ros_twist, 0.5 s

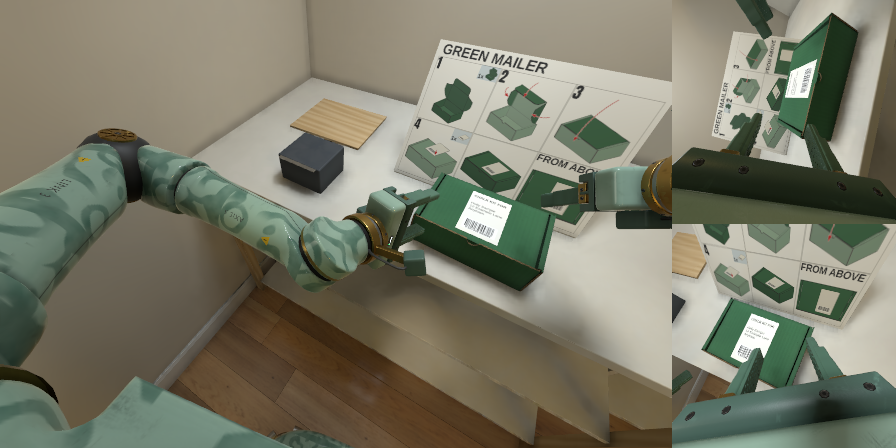R 573 -219 174, 58 20 -79, 33 -94 0, 60. L 511 -11 132, 79 -55 -27, -29 7 -96, 60. Base. Camera 178 26 474, 60 21 -77, 33 -94 0

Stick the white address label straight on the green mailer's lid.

right_twist: {linear: {x: 0.007, y: -0.058, z: 0.024}, angular: {x: 0.00, y: 0.00, z: 0.00}}
right_gripper: {position: 0.060}
left_twist: {linear: {x: 0.000, y: 0.012, z: 0.008}, angular: {x: 0.01, y: 0.02, z: -0.01}}
left_gripper: {position: 0.060}
cmd_vel: {linear: {x: 0.000, y: 0.000}, angular: {z: 0.000}}
